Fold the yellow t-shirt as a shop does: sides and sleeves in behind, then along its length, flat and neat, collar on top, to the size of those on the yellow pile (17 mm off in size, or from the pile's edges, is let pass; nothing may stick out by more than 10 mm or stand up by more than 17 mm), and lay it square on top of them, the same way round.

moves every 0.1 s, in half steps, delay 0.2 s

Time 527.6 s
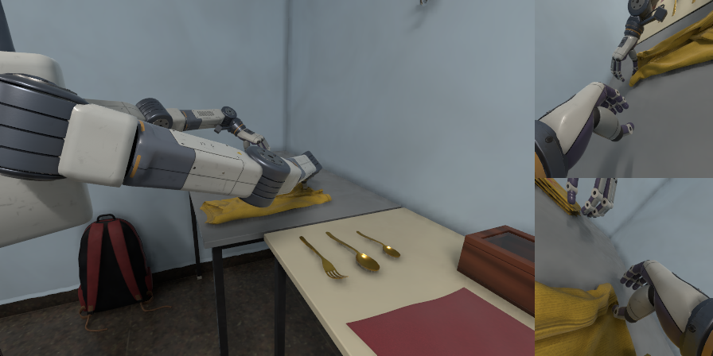C518 R537587493518584552501447585044t515517624i521576625m504576625r487577621l473579609e498546374 L493573521525597503413521545029t515475624i521431626m504431625r487431621l473429609e409525472

Ri500495500m500495500r500495500l500495500
R500502497t500503500i500495500m500495500r500495500l500495500
R498502496t500504500i500495500m500495500r500495500l500495500
R499502494i500495500m500495500r500495500l500495500
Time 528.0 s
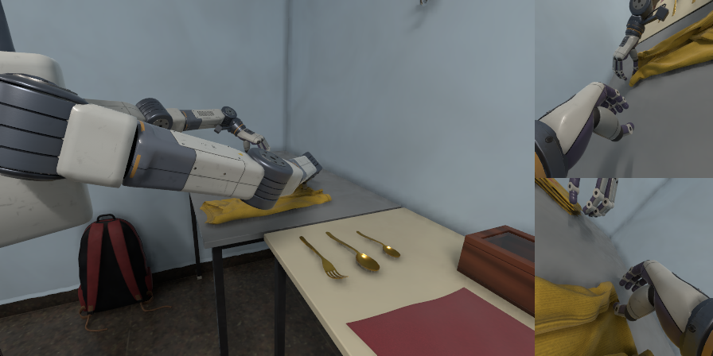C518 R537588492518584552501447585034t515521624i521570625m504570625r487571621l472573609e499546373 L493573521525597503413521545029t515475624i521431626m504431625r487431621l473429609e409525472

R499500494t500504500i500495500m500495500r500495500l500495500
R499502494t500504500i500495500m499495500r500495500l500495500
Rt500504500i500495500m499495500r500495500l500495500
R498502496t500504500i500495500m500495500r500495500l500495500
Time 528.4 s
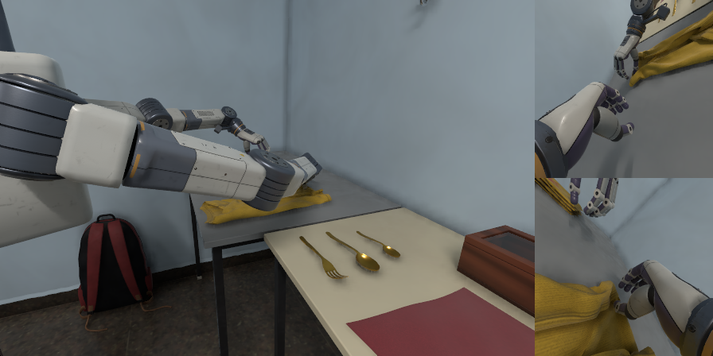C518 R537588491518584552502447585025t515525624i521565625m505565625r487566621l472568609e500546371 L493573521525597503413521545029t515475624i521431626m504431625r487431621l473429609e409525472

R498502496t500504500i500494500m500495500r500495500l500495500
R499502494t500504500i500494500m500494500r500495500l500495500
R499502494t500505500i500494500m500494500r500495500l500495500
Rt500505500i500494500m500494500r500495500l500495500
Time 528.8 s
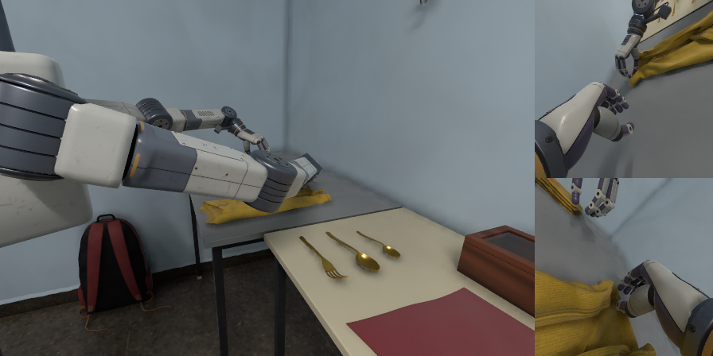C518 R537589490518584552501447585013t515530624i521558626m504558626r487559621l472561609e501546370 L493573521525597503413521545029t515475624i521431626m504431625r487431621l473429609e409525472

R500502497t500505500i500494499m500494499r500495500l500495500
Rt500505500i500493498m500494499r500495500l500495500
Rt500505500m500495500r500495500l501495500
Rt500505500r500495500l501495500
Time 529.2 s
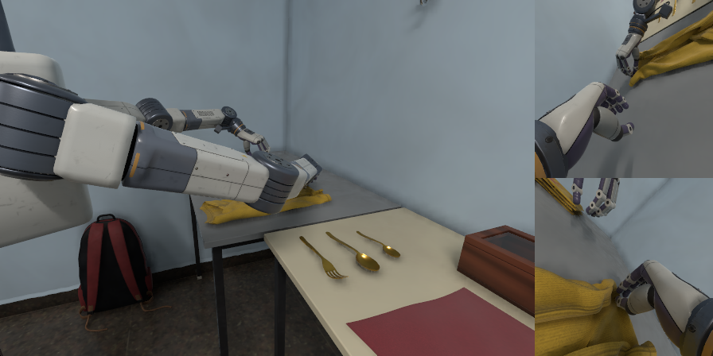C518 R537589489518584552501447585000t515536624i521550625m504550625r487553622l472554609e502546369 L493573521525597503413521545029t515475624i521431626m504431625r487431621l473429609e409525472

Rt500506500
Rt500507500
Rt500508499
Rt500508499
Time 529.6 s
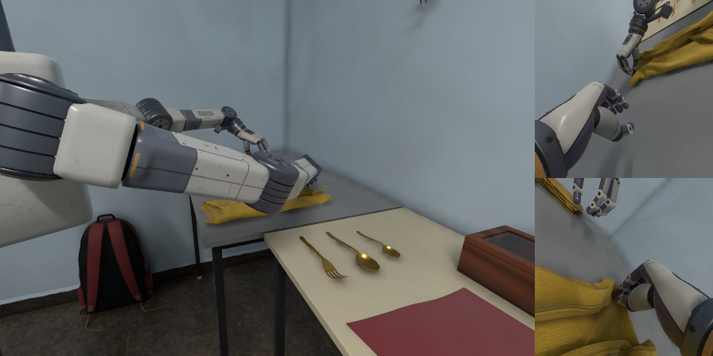C518 R537589489518584552501447585000t515539625i521549625m504547626r487547622l473549609e501546369 L493573521525597503413521545029t515475624i521431626m504431625r487431621l473429609e409525472

Rt501513495i499495498m501497498
Rt502524489i498488495m501493496
Rt504532483i498483492m501491494
Rm501491495
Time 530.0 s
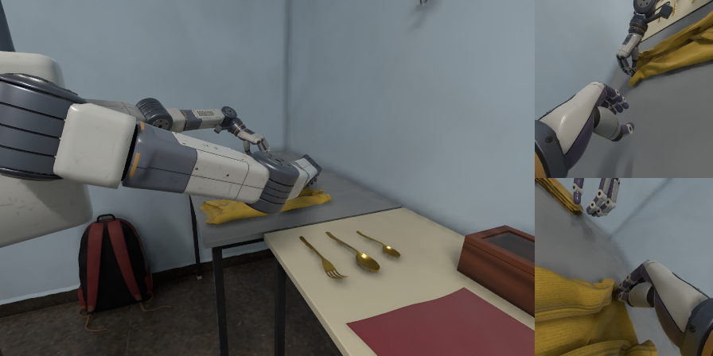C518 R537589489518584552501447585000t515541626i522551626m504547626r487547622l473549609e501546369 L493573521525597503413521545029t515475624i521431626m504431625r487431621l473429609e409525472

Rt504528486
Rm502492496
hold
Rt504527486
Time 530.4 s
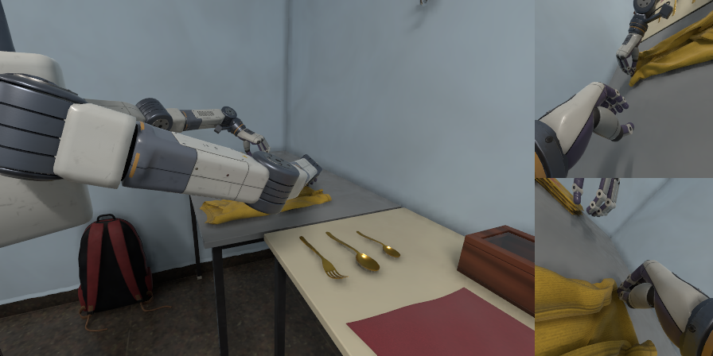C518 R537589489518584552501447585000t514545624i519552626m505547626r487547622l473549609e501546369 L493573521525597503413521545029t515475624i521431626m504431625r487431621l473429609e409525472

hold
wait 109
R498494499i500482492
R498486499498502499500t503517491i500489495m499497497r500505501l498505501e517474498
R499482502497502498500t501494499i501507500m498512499r500513501l498513501e517464498
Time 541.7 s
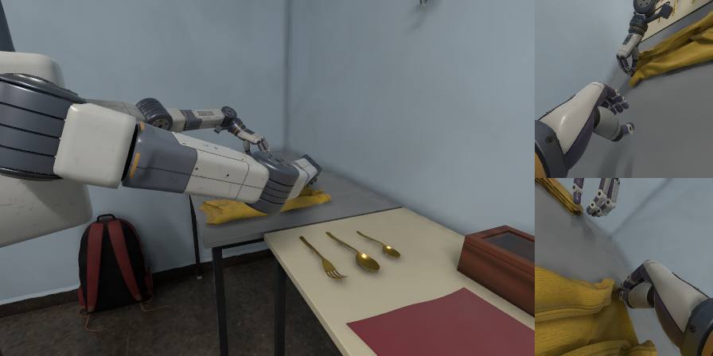C518 R537589489518584552501447585000t515545624i519552626m506547626r487547622l473549609e501546369 L493573521525597503413521545029t515475624i521431626m504431625r487431621l473429609e409525472

R499482502496502499500t500480501i501517500m499525502r500520501l499526501
R496484502496502499500t501480502m499523501r500522501l501521500
R495482504496502499500t500480501i501514499m500515500r500514499l502513499
R492486504496502499500i500507499m500506498r500508499l501505498
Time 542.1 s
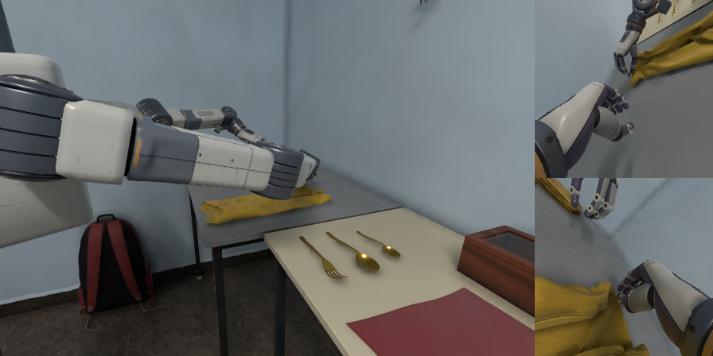C518 R536585490520585549502449586021t515531624i521566626m504567627r487566623l471571611e505538368 L493573521525597503413521545029t515475624i521431626m504431625r487431621l473429609e409526472

R491488506494502498500
R491492506494502498500m500501500
R491496506496502499500e498466516
R491502506496502499500e496476515
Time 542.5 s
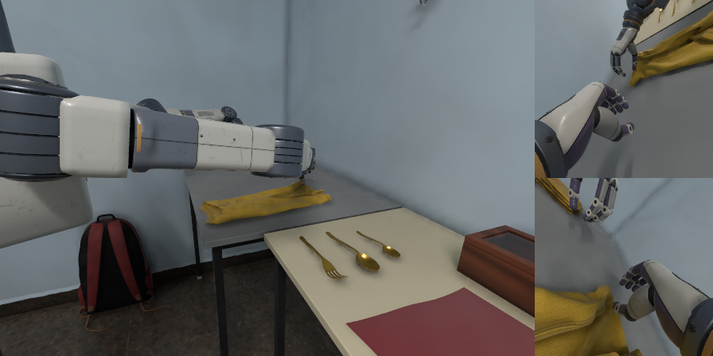C518 R535582490522586546503453588037t515521624i521572625m504573625r487574622l472576609e506530371 L493573521525597503413521545029t515475624i521431626m504431625r487431621l473429609e409526472

R492504507494502498500e493488512
R492508507494502498500
R492512507496502499500
R495514504496502499500
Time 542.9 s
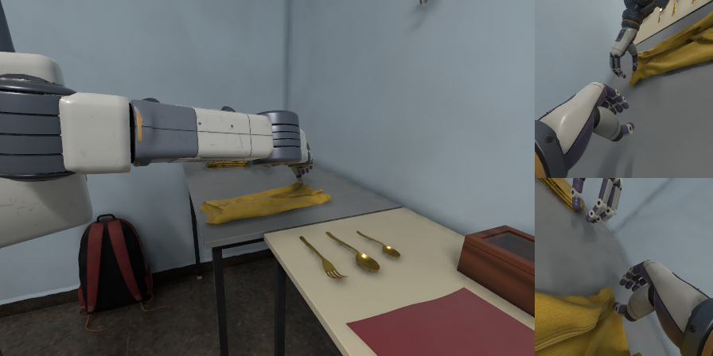C518 R533583492523588542504456590037t515521624i521573625m504573625r487574622l472576609e504527373 L493573521525597503413521545029t515475624i521431626m504431625r487431621l473429609e409525472

R496516505496502499500
R498518503496502499500
R499516502
R500508500498500499500
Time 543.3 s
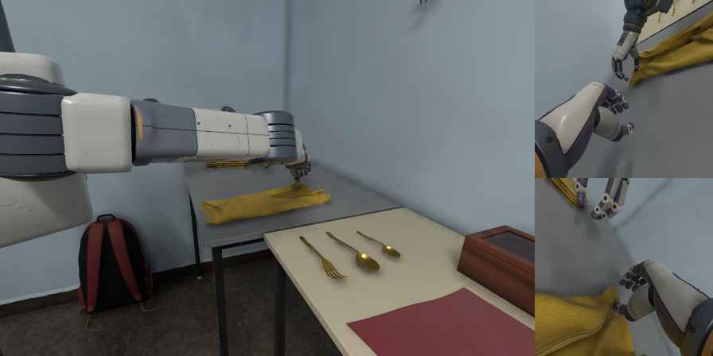C518 R532587492524589539505459591037t515521624i521573625m504573625r487574622l472576609e502528376 L493573521525597503413521545029t515475624i521431626m504431625r487431621l473429609e409526472

hold
hold
hold
R502502504493502500500
R501502506486504499500
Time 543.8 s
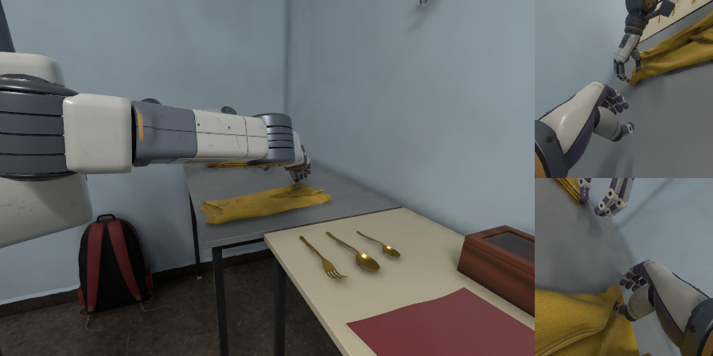C518 R532588492524589538505459591037t515521624i521573625m504573625r487574622l472576609e502529376 L493573521525597503413521545029t515475624i521431626m504431625r487431621l473429609e409526472

R500504507480504500500
R501502508477504500500
R501504506477504500500
R499502504480504500500
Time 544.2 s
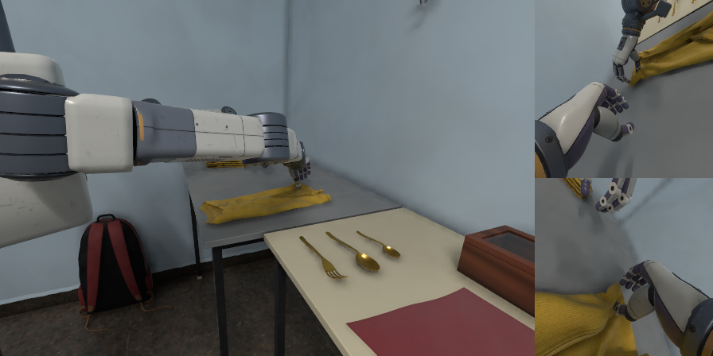C518 R532588493525592530506468594037t515521624i521573625m504573625r487574622l472576609e499529380 L493573521525597503413521545029t515475624i521431626m504431625r487431621l473429609e409526472

hold
hold
hold
hold
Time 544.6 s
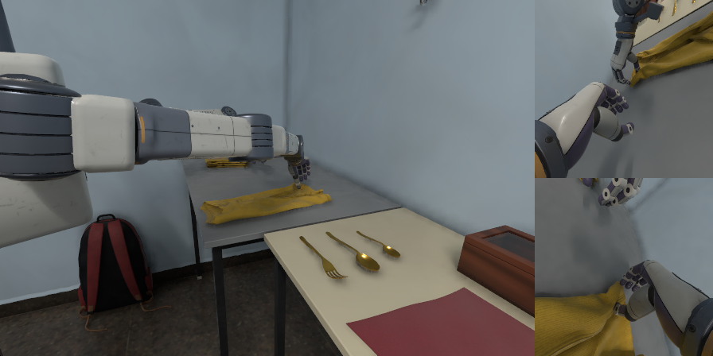C518 R532589493525595517509481598037t515521624i521573625m504573625r487574622l472576609e492529387 L493573521525597503413521545029t515475624i521431626m504431625r487431621l473429609e409526472

Rt500504500i500496500m500495500r500494500l501494500
hold
R500502500m500495500r500494500l500494500
Rt499503500i500496500m500495500r500494500l500495500
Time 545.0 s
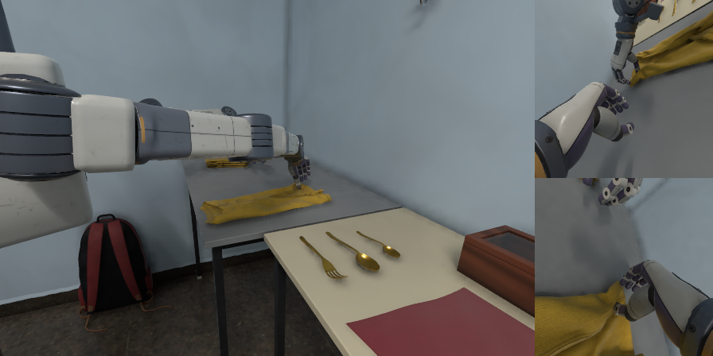C518 R532589493526595517509480598036t515521624i521572625m504572625r487573622l472575609e492529387 L493573521525597503413521545029t515475624i521431626m504431625r487431621l473429609e409526472

Rt499503500i500496500m500495500r500494500l500495500
Rm500495500r500494500l500495500
Rt500503500i500496500m500495500r500494500l500496500
Rt500504500i500496500m500495500r500494500l500496500
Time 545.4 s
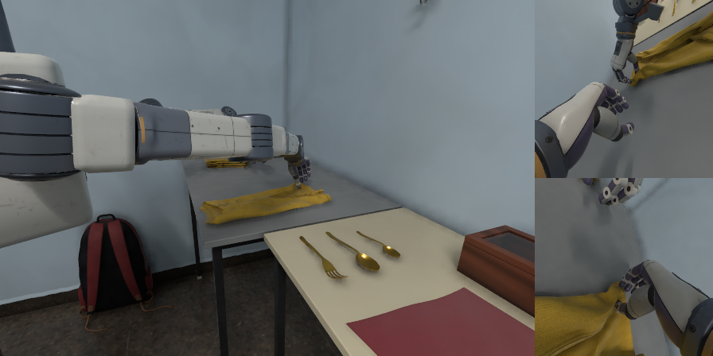C518 R532589493526595517509480598024t515526624i521566625m504564625r487564622l472566609e492529387 L493573521525597503413521545029t515475624i521431626m504431625r487431621l473429609e409526472

Ri500496500m500495500r500494500l500496500
Rt500504500i500496500m500495500r500494499l500496500
Rt500504500i500496500m500495500r500494499l500496500
Rt500504500i500496500m500495500r500494500l500496500
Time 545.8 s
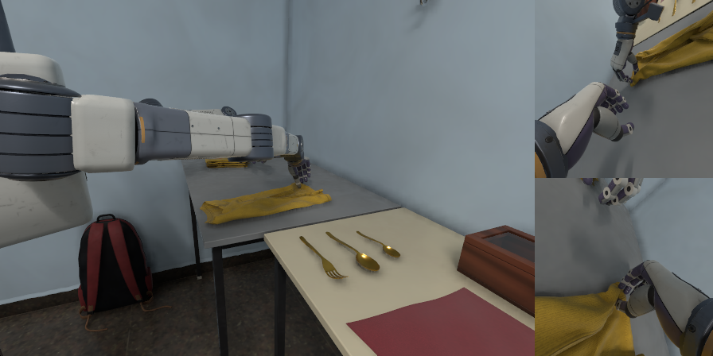C518 R532589493526595517509480598015t515530624i521562625m504558625r487556622l472561609e492529387 L493573521525597503413521545029t515475624i521431626m504431625r487431621l473429609e409526472

Rt500504500i500496500m500495500r500495500l500496500
Rt500504500i500496500m500495500r500495500l500496500
Rt500504500i500495500m500495500l500496500
Rt500505500i500495500m500495499l500496500
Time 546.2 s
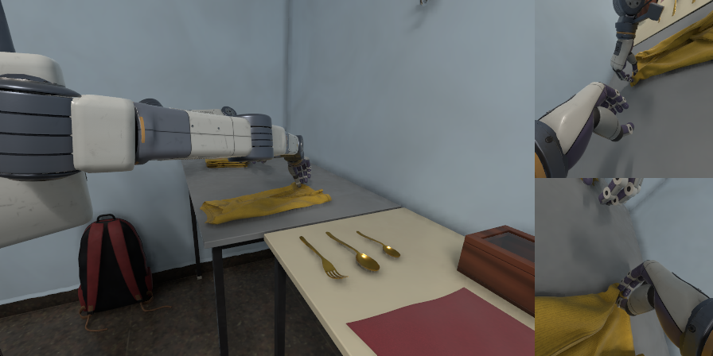C518 R532589493526595517509480598006t515534624i521557625m504552626r487549622l472556609e492529387 L493573521525597503413521545029t515475624i521431626m504431625r487431621l473429609e409526472

Rt500505500i500495500l500495500
Rt500506500i500494499m500497499
Rt500507499i500493498l501497500
Rt501509497i500495498
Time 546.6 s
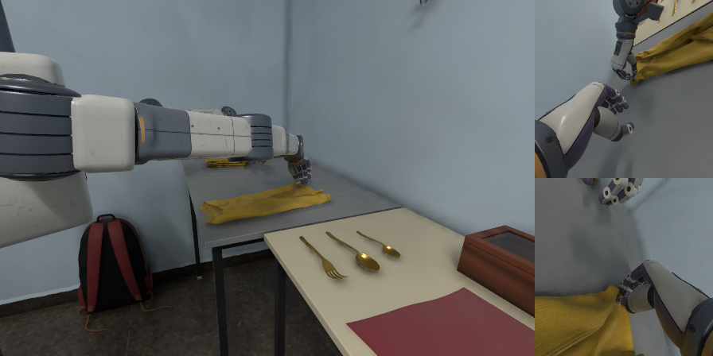C518 R532589493526595517509480598000t515536625i521553626m504549626r487547621l472551609e492529387 L493573521525597503413521545029t515475624i521431626m504431625r487431621l473429609e409526472

Rt502521492i499489496m501493497
Rt503530486i498484493m501491495
Rt504533485i498482492m501490495
hold
